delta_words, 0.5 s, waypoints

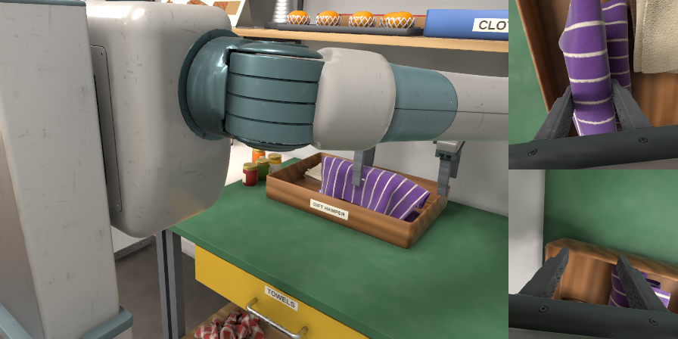R 539 403 985, 19 95 24, -60 31 -74, 76. L 316 413 1028, 0 100 0, 63 0 78, 53. Base. Camera 529, 1 36 93, 100 -3 0

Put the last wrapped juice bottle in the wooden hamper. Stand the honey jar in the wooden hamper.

R right 0 tipaway 0 L up 1 near 1 tipaway 0 close 7 B500499500
